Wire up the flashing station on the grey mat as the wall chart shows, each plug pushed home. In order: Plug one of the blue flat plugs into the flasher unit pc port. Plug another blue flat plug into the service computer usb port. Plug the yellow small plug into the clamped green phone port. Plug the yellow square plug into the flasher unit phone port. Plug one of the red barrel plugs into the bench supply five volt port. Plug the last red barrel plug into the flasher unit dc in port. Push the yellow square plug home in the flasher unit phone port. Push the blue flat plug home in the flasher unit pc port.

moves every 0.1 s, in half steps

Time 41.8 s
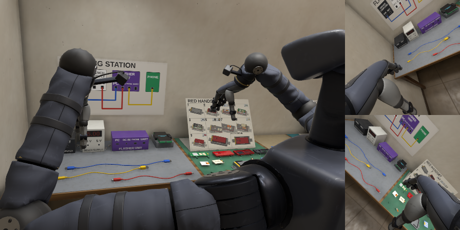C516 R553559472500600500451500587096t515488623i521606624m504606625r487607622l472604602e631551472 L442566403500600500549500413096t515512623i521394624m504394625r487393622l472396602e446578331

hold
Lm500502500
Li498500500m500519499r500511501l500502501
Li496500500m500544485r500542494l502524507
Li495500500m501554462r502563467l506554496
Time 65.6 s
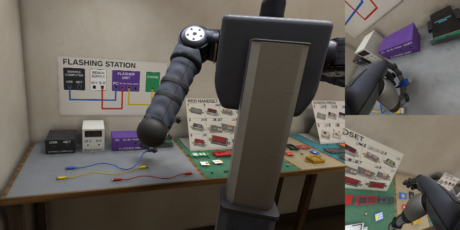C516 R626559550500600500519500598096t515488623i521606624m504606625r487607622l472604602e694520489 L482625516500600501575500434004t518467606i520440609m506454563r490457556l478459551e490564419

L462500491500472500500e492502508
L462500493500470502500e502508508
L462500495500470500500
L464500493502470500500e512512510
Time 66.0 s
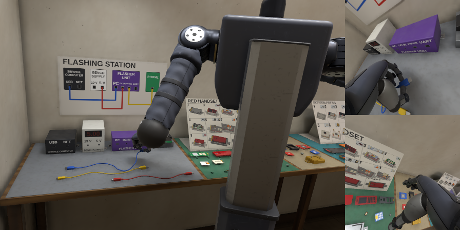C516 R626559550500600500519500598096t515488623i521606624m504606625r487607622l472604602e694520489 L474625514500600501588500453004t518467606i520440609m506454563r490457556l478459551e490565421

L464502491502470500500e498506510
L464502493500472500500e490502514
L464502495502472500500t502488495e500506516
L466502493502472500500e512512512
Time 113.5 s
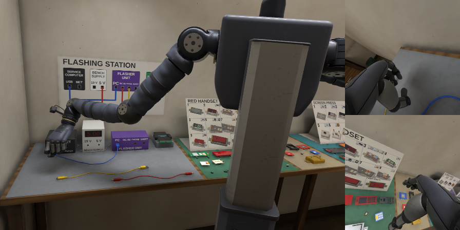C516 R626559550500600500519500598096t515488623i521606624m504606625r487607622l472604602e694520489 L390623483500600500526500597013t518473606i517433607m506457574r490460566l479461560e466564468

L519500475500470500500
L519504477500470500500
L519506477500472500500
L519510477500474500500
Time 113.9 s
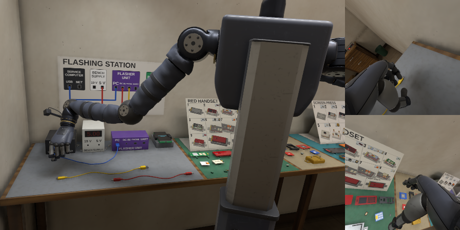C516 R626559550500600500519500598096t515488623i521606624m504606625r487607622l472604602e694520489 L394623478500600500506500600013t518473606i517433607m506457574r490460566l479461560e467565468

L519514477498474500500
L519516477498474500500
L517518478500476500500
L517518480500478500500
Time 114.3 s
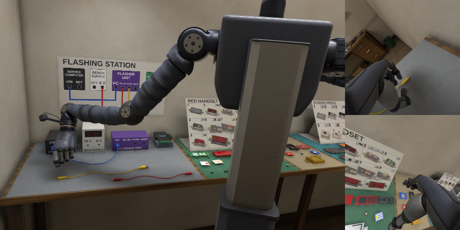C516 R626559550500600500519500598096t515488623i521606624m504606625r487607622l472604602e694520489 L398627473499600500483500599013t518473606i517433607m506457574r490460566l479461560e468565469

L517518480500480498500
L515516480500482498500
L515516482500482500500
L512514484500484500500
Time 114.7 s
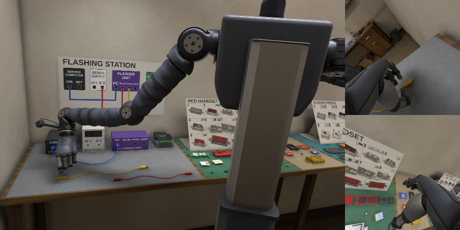C516 R626559550500600500519500598096t515488623i521606624m504606625r487607622l472604602e694520489 L402631468500600500469500595013t518473606i517433607m506457574r490460566l479461560e468565469

L512512488500486500500
L506506494
L502502498
hold
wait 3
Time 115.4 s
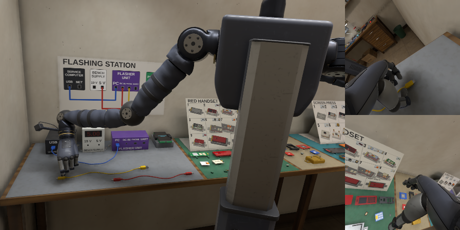C516 R626559550500600500519500598096t515488623i521606624m504606625r487607622l472604602e694520489 L403632467500600500463500593013t518473606i517433607m506457574r490460566l479461560e468566469

L500500498500498500500
hold
L500498498500500500500
hold
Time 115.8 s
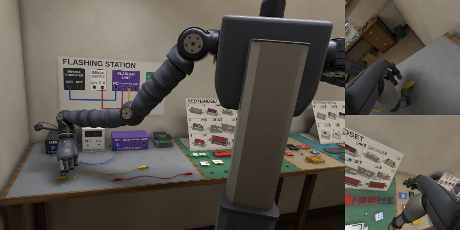C516 R626559550500600500519500598096t515488623i521606624m504606625r487607622l472604602e694520489 L403632467500600500463500593013t518473606i517433607m506457574r490460566l479461560e468565468

L500500500
L500502500
L498508500
L498514500
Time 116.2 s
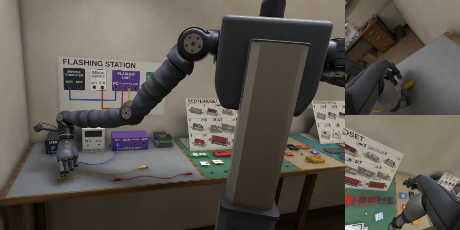C516 R626559550500600500519500598096t515488623i521606624m504606625r487607622l472604602e694520489 L403634466500600500463500593013t518473606i517433607m506457574r490460566l479461560e468565469

L498516500
L498518500
L498518500500498502500
L500516500
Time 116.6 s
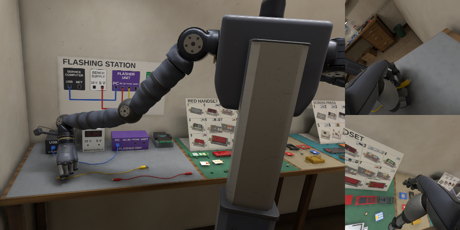C516 R626559550500600500519500598096t515488623i521606624m504606625r487607622l472604602e694520489 L403638466499600500462500592013t518473606i517433607m506457574r490460566l479461560e466564470

L500512500500500500500
L500508500
L500504500
hold
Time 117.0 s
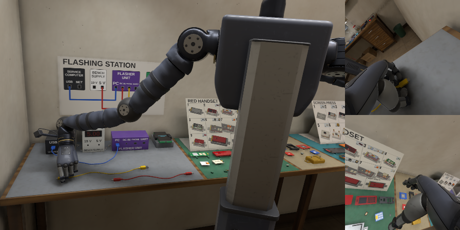C516 R626559550500600500519500598096t515488623i521606624m504606625r487607622l472604602e694520489 L403639466500600500462500592013t518473606i517433607m506457574r490460566l479461560e465563471

hold
hold
L500502500
hold
L500502500
Li500501501
hold
L500504500
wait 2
Lt500496500i500504501
Lt500495500
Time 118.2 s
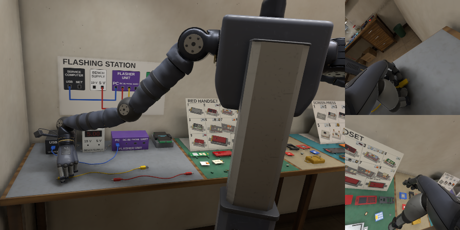C516 R626559550500600500519500598096t515488623i521606624m504606625r487607622l472604602e694520489 L403639466499600499462500592012t518473606i518434607m506457574r490460566l479461560e465563471

L500502502i501505500
Li501505500
Lt500499500i501505500
Lt500498500i500505500
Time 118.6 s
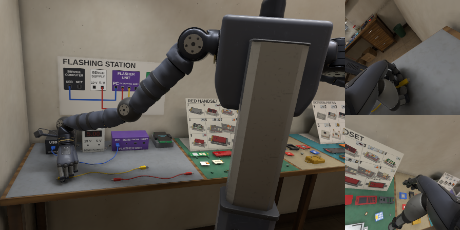C516 R626559550500600500519500598096t515488623i521606624m504606625r487607622l472604602e694520489 L403639466500600500462500592005t518468606i518439608m506457574r490460566l479461560e465563471

Lt500498500i500505500
Lt500497500i500502500
Lt500500499i500501499r500500499l500500499
Lt501498498i501503498m500500497r500500497l500500497
hold
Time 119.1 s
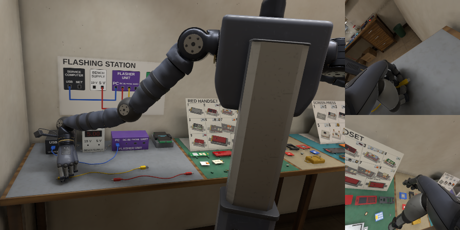C516 R626559550500600500519500598096t515488623i521606624m504606625r487607622l472604602e694520489 L403639467500600500462500592002t518466606i519441607m506457572r490460564l479461558e465563471

Lt500497499i500504499m500500497r500500497l501500497
Lm500500497r500500497
Lm500500497r500500497l500500498
L500502500m500500497r500500497l500500498
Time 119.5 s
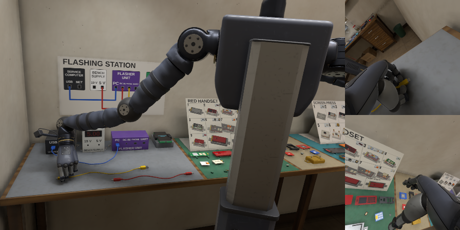C516 R626559550500600500519500598096t515488623i521606624m504606625r487607622l472604602e694520489 L403639467500600500462500593002t518466606i518442607m506457569r490460561l479461555e465563471

Lm500500497l500499498
hold
Li501504499m500499498r500499499l500499499
hold
hold
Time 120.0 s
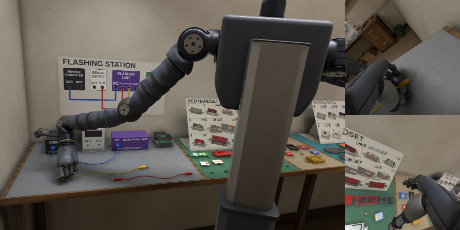C516 R626559550500600500519500598096t515488623i521606624m504606625r487607622l472604602e694520489 L403639467500600500462500592002t518466606i519442608m506456565r491459559l479459553e465563471

Lt500494497i501507497r499499499
Lt501489495i502511494
Lt501487494i502513493m500500499l500499499
Lt501486493m500500498r500499498
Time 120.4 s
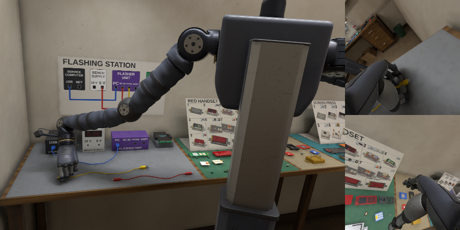C516 R626559550500600500519500598096t515488623i521606624m504606625r487607622l472604602e694520489 L403639467500600500462500592002t518466606i521442608m506456565r490458558l478459553e465563471

L498498500i500513492l500499498
L498494498t502486493
L500490498r500499499
L502486498
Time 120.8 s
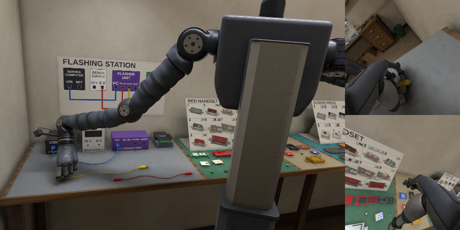C516 R626559550500600500519500598096t515488623i521606624m504606625r487607622l472604602e694520489 L403638467500600500462500592001t517465606i524443608m506456563r490457556l478458551e466563470

L500484500
L500484500
L500486500
L502486500
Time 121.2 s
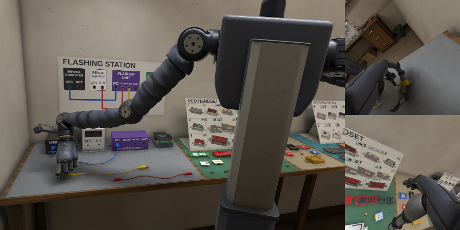C516 R626559550500600500519500598096t515488623i521606624m504606625r487607622l472604602e694520489 L403635467500600500462500593001t517465606i524443608m506456563r490457556l478458551e467564469

L504484504500504500500
L506482508500508500500t504486492i498514491m500499499
L514482514500514500500
L519482519500520500500
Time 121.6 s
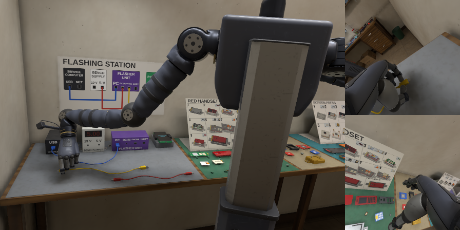C516 R626559550500600500519500598096t515488623i521606624m504606625r487607622l472604602e694520489 L404631468499600500468500595002t519466606i518442608m506455563r490457556l478458551e471567468

L525482525500526500500i503513492
L531482531500532500500
L537484535500534502500
L539484535500536502500
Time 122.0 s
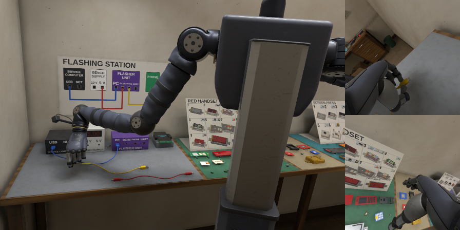C516 R626559550500600500519500598096t515488623i521606624m504606625r487607622l472604602e694520489 L411627475499600500490500600002t519466606i518442608m506455562r490457556l478458551e480573464

L541486535500536500500
L543490535500534500500
L545492535502532500500
L547494535502532500500
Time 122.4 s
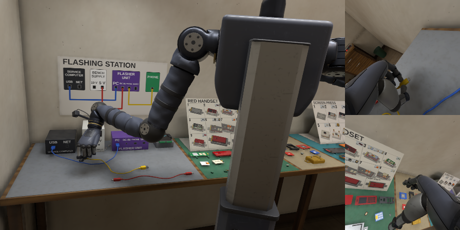C516 R626559550500600500519500598096t515488623i521606624m504606625r487607622l472604602e694520489 L420624483498600501517500599002t519466606i518442608m506455562r490457556l478458551e489577459

L551494537500532500500
L553496540500532500500e529508477
L557496542500532500500e529506477
L563496544500532502500e531506481
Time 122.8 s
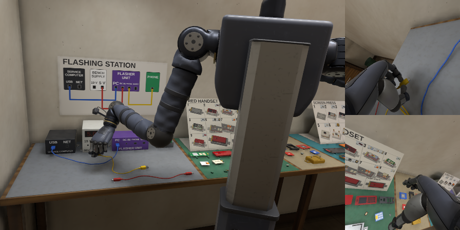C516 R626559550500600500519500598096t515488623i521606624m504606625r487607622l472604602e694520489 L432623492498600501541500591002t519466606i518442608m506455562r490457556l478458551e496579454

L565494546502532500500
L567496544502532500500
L569496542500532500500
L571496540500530500500
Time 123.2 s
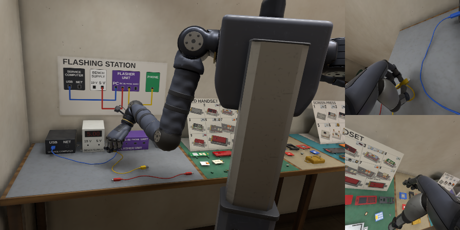C516 R626559550500600500519500598096t515488623i521606624m504606625r487607622l472604602e694520489 L447622502497600502562500578002t519466606i518442608m506455562r490457556l478458551e503580451

L571498538502528500500
L569500538502526500500e518502491
L567500534500524500500
L567500530500522500500
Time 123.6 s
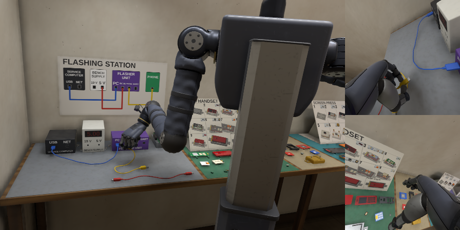C516 R626559550500600500519500598096t515488623i521606624m504606625r487607622l472604602e694520489 L462622510497600503577500564002t519466606i518442608m506455562r490457556l478458551e508581449

L565502528500520498500t501486492
L563504526500518498500
L561506524500516500500
L559506522502516500500e516500500
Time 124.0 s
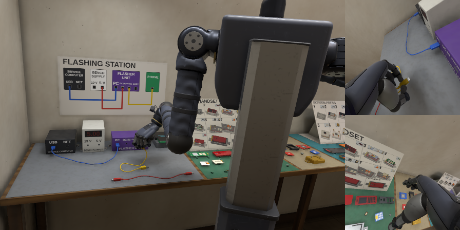C516 R626559550500600500519500598096t515488623i521606624m504606625r487607622l472604602e694520489 L476622516498600503585500552002t519466606i518442608m506455562r490457556l478458551e513582449

L557508522502516500500e512500500
L557510522500514498500
L555510520500514498500
L555510520500512500500e504500506
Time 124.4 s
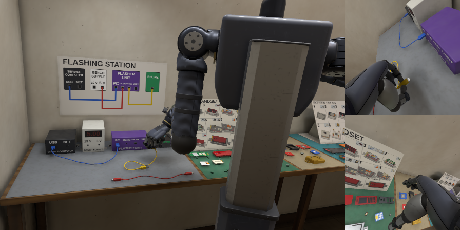C516 R626559550500600500519500598096t515488623i521606624m504606625r487607622l472604602e694520489 L489624521499600504591499542002t519466606i518442608m506455562r490457556l478458551e517582450

L554510518500510500500e490502510
L550512517500510500500e498502512
L546514515500510500500
L544512515500508498500
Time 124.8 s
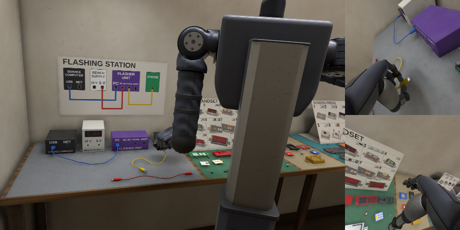C516 R626559550500600500519500598096t515488623i521606624m504606625r487607622l472604602e694520489 L500627525498600504594500535002t519466606i518442608m506455562r490457556l478458551e517582452

L542510515500508498500
L540510513500506500500e502502514
L536510511500504500500t500486493e488502516
L530508511500504500500e494502514
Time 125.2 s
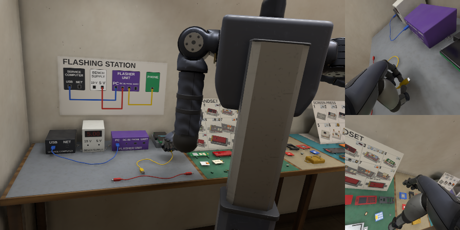C516 R626559550500600500519500598096t515488623i521606624m504606625r487607622l472604602e694520489 L509629528499600504595500531002t519466606i518442608m506455562r490457556l478458551e518583455

L518506505500504498500
hold
hold
hold
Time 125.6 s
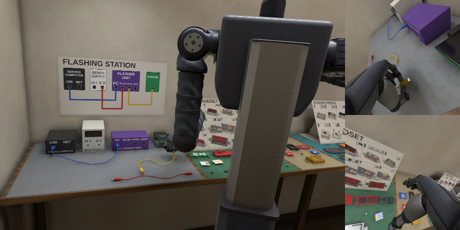C516 R626559550500600500519500598096t515488623i521606624m504606625r487607622l472604602e694520489 L512630529500600504596499529002t519466607i518442608m506455562r490457556l478458551e518583456

hold
hold
hold
L496500510500500502500
L493500522
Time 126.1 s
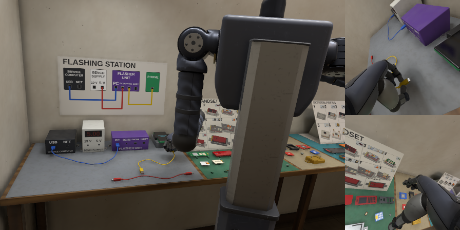C516 R626559550500600500519500598096t515488623i521606624m504606625r487607622l472604602e694520489 L511630530499600504596500529002t519466607i518442608m506455562r490457556l478458551e518583457

L491500530500502500500
L489498534500504500500
L489498538500504500500
L489500538500504500500
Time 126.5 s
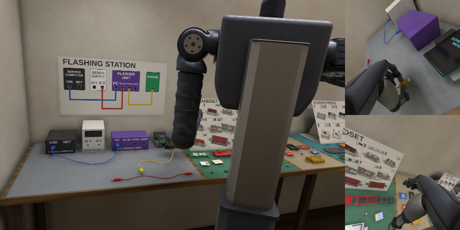C516 R626559550500600500519500598096t515488623i521606624m504606625r487607622l472604602e694520489 L509630538499600504596500527002t519466607i518442608m506455562r490457556l478458551e518583463

L487500538500504500500
L487498538500504500500
L487498538
L487500536500502502500
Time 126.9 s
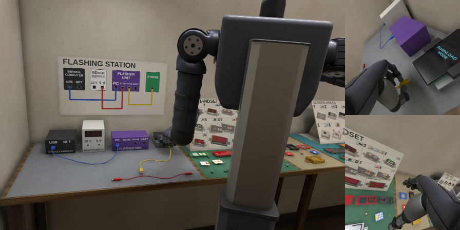C516 R626559550500600500519500598096t515488623i521606624m504606625r487607622l472604602e694520489 L506630546499600503597500524002t519466607i518442608m506455562r490457556l478458551e517583471

L489500530500504502500
L491498522
L496498512
hold
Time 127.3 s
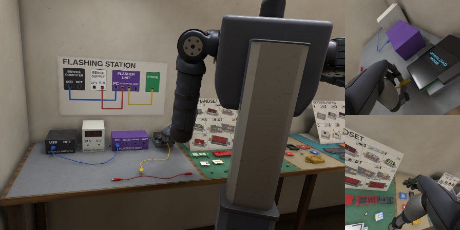C516 R626559550500600500519500598096t515488623i521606624m504606625r487607622l472604602e694520489 L504630550498600503597501523002t519466607i518442608m506455562r490457556l478458551e516582475

hold
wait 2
L502500502
L502500504t500486492i503514491
L502500504
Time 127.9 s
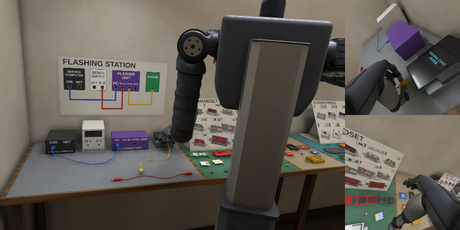C516 R626559550500600500519500598096t515488623i521606624m504606625r487607622l472604602e694520489 L505630551498600503597501523002t518466607i518442608m506455562r490457556l478458551e516582476

L500498504
L500498504
hold
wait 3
L498500498
